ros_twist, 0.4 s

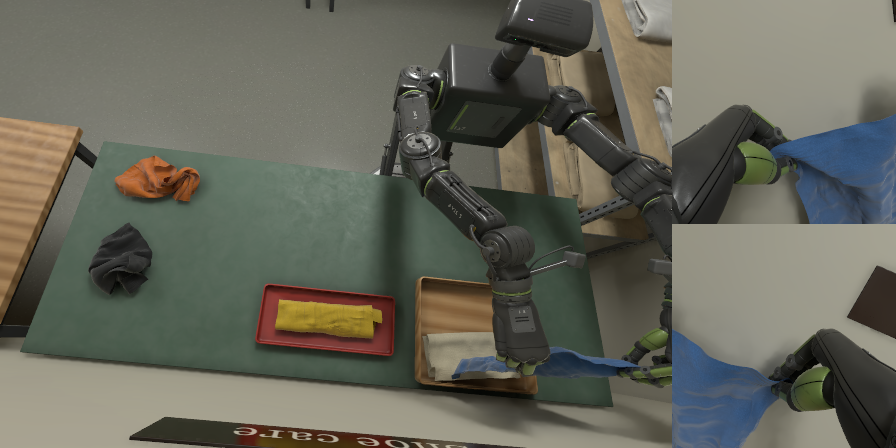R 765 -49 403, 46 33 -83, 88 -1 48, 0, tips 16 42 124, 24 49 125, 6 45 124, -10 43 56, -22 42 51. L 762 153 401, 47 -36 -81, -86 0 -50, 0, tips 16 -41 125, 25 -51 126, 6 -45 124, -10 -43 56, -22 -42 51. Base. Camera 760 -439 1005, -34 4 -94, -9 99 8

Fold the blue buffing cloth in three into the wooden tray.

right_twist: {linear: {x: -0.001, y: -0.003, z: -0.008}, angular: {x: 0.01, y: 0.01, z: 0.00}}
right_gripper: {position: 0.000}
right_thumb: {thumb_x: 0.000, thumb_y: 0.000, thumb_z: 0.000}
right_index: {index_x: 0.000, index_y: 0.000, index_z: 0.000}
right_middle: {middle_x: 0.000, middle_y: 0.000, middle_z: 0.000}
right_ring: {ring_x: 0.000, ring_y: 0.000, ring_z: 0.000}
right_little: {little_x: 0.000, little_y: 0.000, little_z: 0.000}
left_twist: {linear: {x: -0.001, y: -0.003, z: -0.007}, angular: {x: 0.00, y: 0.01, z: 0.00}}
left_gripper: {position: 0.000}
left_thumb: {thumb_x: 0.000, thumb_y: 0.000, thumb_z: 0.000}
left_index: {index_x: 0.000, index_y: 0.000, index_z: 0.000}
left_middle: {middle_x: 0.000, middle_y: 0.000, middle_z: 0.000}
left_ring: {ring_x: 0.000, ring_y: 0.000, ring_z: 0.000}
left_little: {little_x: 0.000, little_y: 0.000, little_z: 0.000}
cmd_vel: {linear: {x: 0.000, y: 0.000}, angular: {z: 0.000}}
